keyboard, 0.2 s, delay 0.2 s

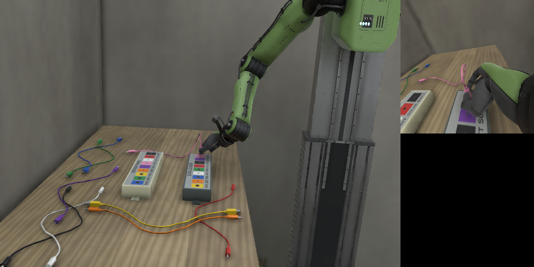R 18 482 1467, -70 70 12, 16 -1 99, 2, tips 18 34 106, 20 58 107, 7 46 63, -10 43 56. Base. Camera 543, 1 27 96, 100 -4 0

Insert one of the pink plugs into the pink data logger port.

> x2 thumb 1 4 -2 index 0 -2 -2
